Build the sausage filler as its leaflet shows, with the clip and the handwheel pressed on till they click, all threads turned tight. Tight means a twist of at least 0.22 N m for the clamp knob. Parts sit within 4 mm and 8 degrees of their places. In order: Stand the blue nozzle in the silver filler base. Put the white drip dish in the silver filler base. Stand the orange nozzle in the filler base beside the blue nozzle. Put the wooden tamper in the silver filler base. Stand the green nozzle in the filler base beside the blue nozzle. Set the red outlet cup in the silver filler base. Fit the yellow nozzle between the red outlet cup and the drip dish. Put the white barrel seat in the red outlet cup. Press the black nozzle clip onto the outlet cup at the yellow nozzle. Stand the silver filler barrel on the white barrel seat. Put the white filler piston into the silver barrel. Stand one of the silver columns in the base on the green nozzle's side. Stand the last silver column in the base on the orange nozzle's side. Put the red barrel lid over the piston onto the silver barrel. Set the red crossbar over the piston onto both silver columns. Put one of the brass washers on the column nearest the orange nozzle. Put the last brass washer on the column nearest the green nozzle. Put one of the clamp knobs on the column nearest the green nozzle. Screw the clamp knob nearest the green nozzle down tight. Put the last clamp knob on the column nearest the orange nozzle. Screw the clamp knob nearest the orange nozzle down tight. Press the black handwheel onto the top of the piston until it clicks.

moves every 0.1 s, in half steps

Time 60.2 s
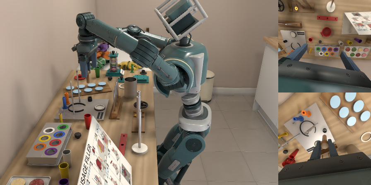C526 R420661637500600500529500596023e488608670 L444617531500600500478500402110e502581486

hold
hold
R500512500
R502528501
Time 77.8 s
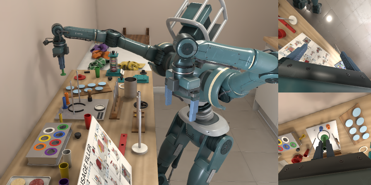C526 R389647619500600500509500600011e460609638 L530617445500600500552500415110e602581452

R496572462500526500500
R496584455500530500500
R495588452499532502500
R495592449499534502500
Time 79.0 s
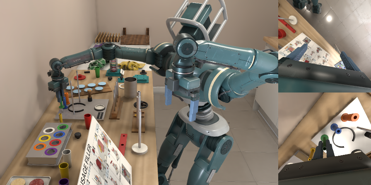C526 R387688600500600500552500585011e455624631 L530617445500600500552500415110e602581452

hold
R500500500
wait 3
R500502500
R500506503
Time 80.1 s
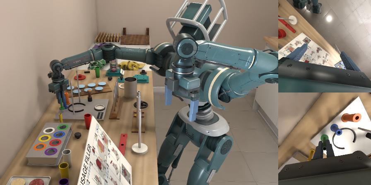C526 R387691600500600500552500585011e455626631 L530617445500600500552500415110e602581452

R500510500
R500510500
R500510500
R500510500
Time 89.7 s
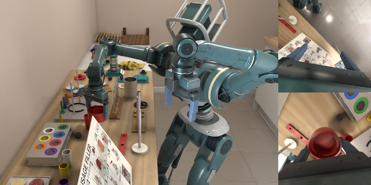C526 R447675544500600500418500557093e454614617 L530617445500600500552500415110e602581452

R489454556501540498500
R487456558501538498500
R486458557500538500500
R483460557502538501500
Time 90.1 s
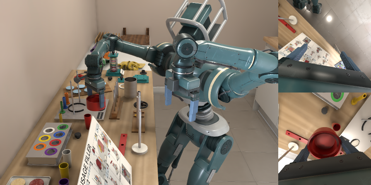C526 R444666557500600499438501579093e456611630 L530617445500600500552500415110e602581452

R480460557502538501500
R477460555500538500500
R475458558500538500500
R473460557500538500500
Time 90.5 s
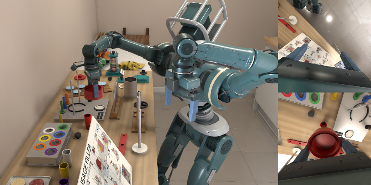C526 R439658569500600499462501593093e460610640 L530617445500600500552500415110e602581452

R470458558502538501500
R469458556503538500500e518492533
R467460555500538500500e517490527
R466462557500538500500
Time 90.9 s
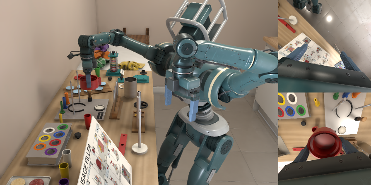C526 R432650581500600499491501600093e464609647 L530617445500600500552500415110e602581452

R462460559502538501500
R460460558502538501500
R459466556500538500500
R456472557500538500500
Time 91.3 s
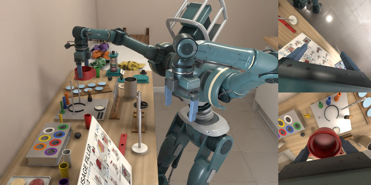C526 R423643594500600499519500598093e466609651 L530617445500600500552500415110e602581452

R455480554500536500500
R457488548502532501500
R461496543502530501500
R466502540500526500500
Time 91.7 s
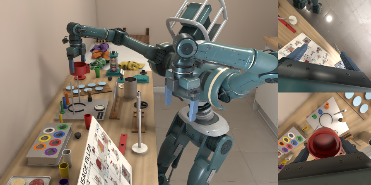C526 R414641604500600500542500591093e467610652 L530617445500600500552500415110e602581452

R463516540500526500500
R459536542500528500500e502504504
R469566532500522500500
R480590520500514500500
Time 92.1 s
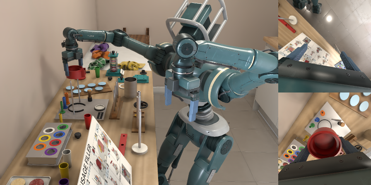C526 R407652612500600499557500582093e467612654 L530617445500600500552500415110e602581452

R489606512502508501500
R494610508500504500500
R498608503500502500500
R502608501
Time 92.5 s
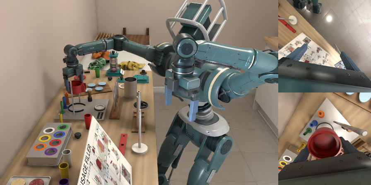C526 R405676613500600500560500580093e468619656 L530617445500600500552500415110e602581452

R503604500
R500594500
R500568500e491508489
R503544500e493504492
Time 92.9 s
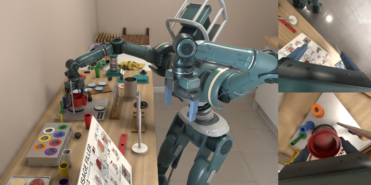C526 R405695614500600500560500580093e466624655 L529617445500600500552500415110e602581453

R501516498
hold
R500498500
hold
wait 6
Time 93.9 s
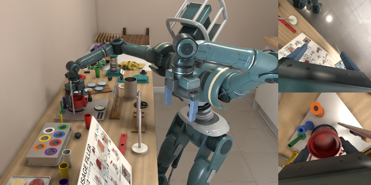C526 R405697613500600500560500580093e466624655 L530617445500600500552500415110e602581452

R500500500498500499500
R500506500
R502508501
R502508501497500500500
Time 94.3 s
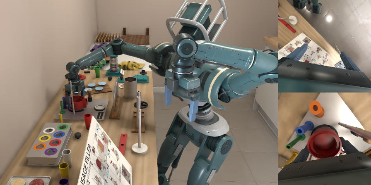C526 R405698613500600499560501580093e466625654 L530617445500600500552500415110e602581452

R500508500
R500508500
R500506500
R500506500
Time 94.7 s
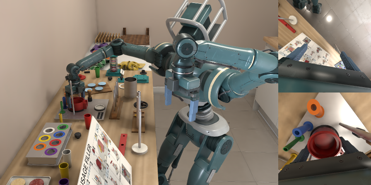C526 R405701614500600498560502580093e466625655 L530617445500600500552500415110e602581452

R500506500
R500506500
hold
hold
hold
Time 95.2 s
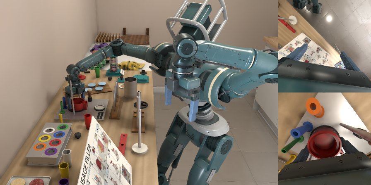C526 R405702613500600498560501580093e466626654 L530617445500600500552500415110e602581452

R502502501500500500511
hold
hold
R500500500
hold
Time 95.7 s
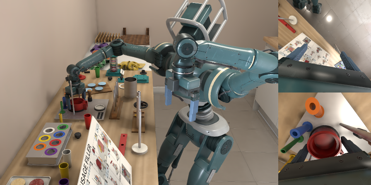C526 R405702614500600498560501580104e466626654 L530617445500600500552500415110e602581452

R501488498
R500470500
R500440500
R500416500
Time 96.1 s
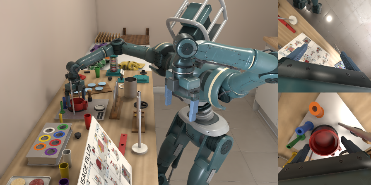C526 R405696614500600498560501580104e467624655 L530617445500600500552500415110e602581452

R498398499
R500392500500500500474
R500390497501496498500
R499390494500492497460e497464488
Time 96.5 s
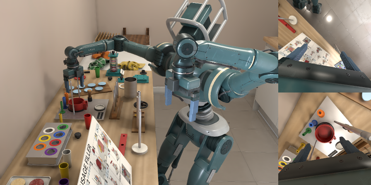C526 R406673613500600498559501581091e468620657 L530617445500600500552500415110e602581452

R500394490498484496460
R501404488498478496460
R499428487499476494460
R499452487499478494460
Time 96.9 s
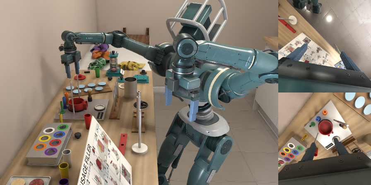C526 R406653611503600497547501588055e466613652 L530617445500600500552500415110e602581452

R501474486498474493460
R501484481496468492500
R500492483498470493500
R501498486499474494500
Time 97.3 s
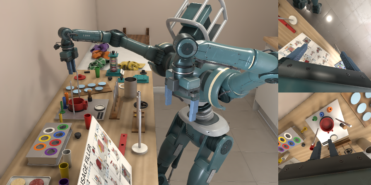C526 R406648608509600496527501596019e464611647 L530617445500600500552500415110e602581453

R502500487499474494500
R501502486498470493500
R500502483499468492500
R501506481500466493503
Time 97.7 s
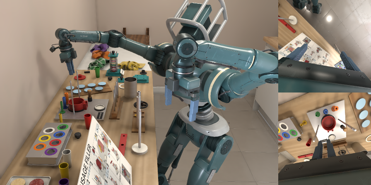C526 R406648604514599498506501600015e461610643 L530617445500600500552500415110e602581452

R503510482501462491500
R502514484501462491500
R500518483501464491500
R500518483501464491503
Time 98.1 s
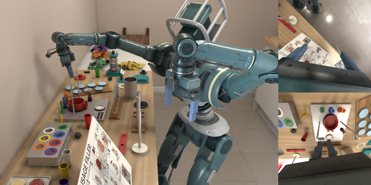C526 R406651601521598504478501598018e459611636 L530617445500600500552500415110e602581452

R500520483501464491500
R499520484503464492500
R499522484505464494500
R501530481506464492503
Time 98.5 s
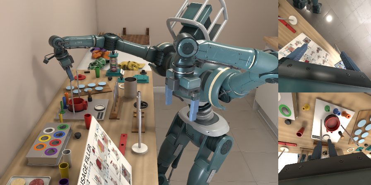C526 R406653598523597512453501588020e457611630 L530616445500600500552500415110e602581452

R501540478504464491500
R499534482506462492500
R499518484505462494500
R499518484506464495500e497500473
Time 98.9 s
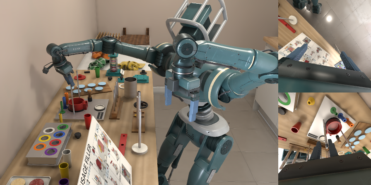C526 R406660594524594523430501572024e455613623 L530617445500600500552500415110e602581452

R496520485506466495500e496498472
R496520482506464495504
R500522480506462495500
R499522482505464496500
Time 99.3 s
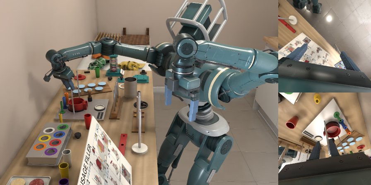C526 R406664590520592534414500550028e454614618 L530617445500600500552500415110e602581452

R496520485505464496500
R495518484507464498500
R495518484508464499500
R496520482508464499503
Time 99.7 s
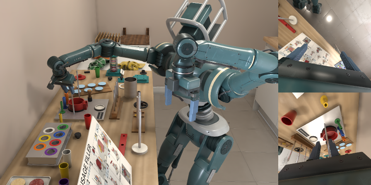C526 R405669587512589543403500526028e453615614 L530617445500600500552500415110e602581452

R496522482508462499500
R495520484508464499500
R495520484508464499500
R496520482507462500503
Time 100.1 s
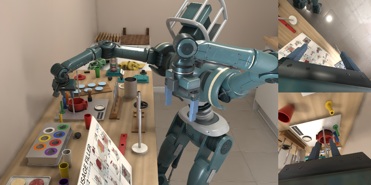C526 R404673583500586551400501498031e453616611 L530617445500600500552500415110e602581452

R493520482507464500500
R493518482509464501500
R494520481508464503500
R494520481508464503503
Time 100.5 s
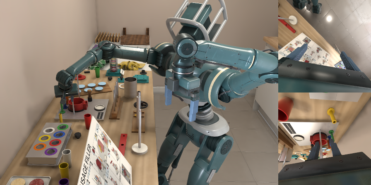C526 R402677579484583554404500471034e453616610 L530617445500600500552500415110e602581452

R493520480508464503500
R494520478506464502500
R494520478505462504500
R494520478506462505500
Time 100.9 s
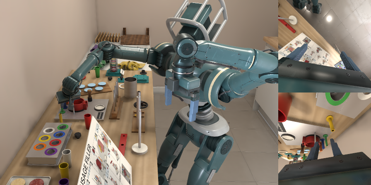C526 R401682575468580551416500446037e453617610 L530617445500600500552500415110e602581452

R494518478506464505500
R494520478505464506503
R494520478505464506500
R495518479504468505504
